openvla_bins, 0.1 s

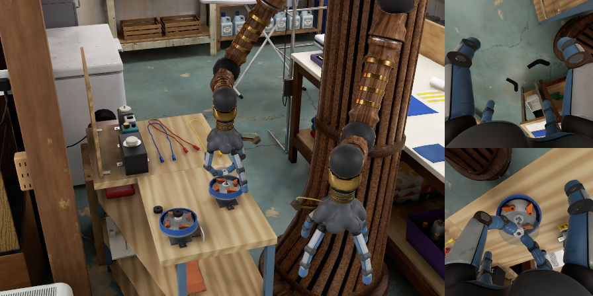R 9 88 1834, 0 87 49, -84 27 -47, 17, tips 0 -18 163, 121 0 175, 0 19 162, -121 0 175. L 293 276 1367, 1 87 49, -58 -40 71, 195, tips 0 110 179, 110 0 179, 0 -110 179, -110 0 179. Base. Camera 1089, -1 -87 -49

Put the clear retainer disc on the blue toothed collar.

128 131 130 128 128 128 3 128 128 128 128 128 128 128 128 128 128 128 128 128 128 128 128 128 128 255 128 128 128 128 128 128 128 128 128 128 128 128 128 128 128
